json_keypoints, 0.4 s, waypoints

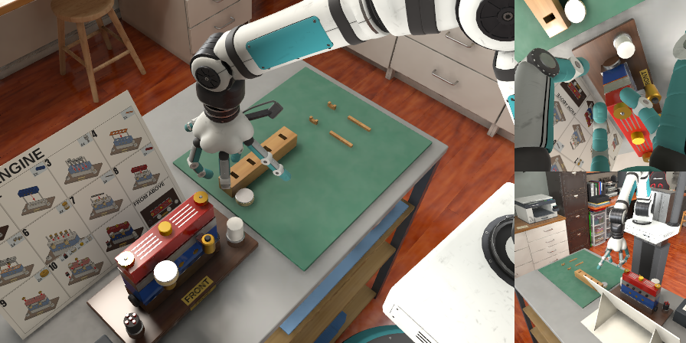R 539 233 206, 0 0 -100, -29 96 0, 48, tips 0 -32 146, 112 -36 130, 19 26 146, -19 26 147, -112 -36 129. Base. Camera 43 588 951, 47 -41 -78, -65 -76 1
{"arm": {"points": [538.8, 232.8, 325.6, 548.8, 200.1, 205.6, 529.1, 265.7, 205.6], "thumb": [0.0, -32.1, 146.5], "index": [111.7, -36.5, 130.2], "middle": [19.1, 26.0, 146.4], "ring": [-19.2, 26.1, 146.6], "little": [-112.3, -36.3, 129.0]}, "base": [0.0, 0.0, 0.000]}

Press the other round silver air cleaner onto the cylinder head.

{"arm": {"points": [566.7, 166.8, 245.5, 574.9, 132.7, 125.7, 557.7, 199.1, 125.3], "thumb": [0.0, -32.2, 146.5], "index": [113.1, -36.9, 128.6], "middle": [19.2, 26.0, 146.4], "ring": [-18.7, 25.4, 146.5], "little": [-112.3, -36.0, 129.2]}}
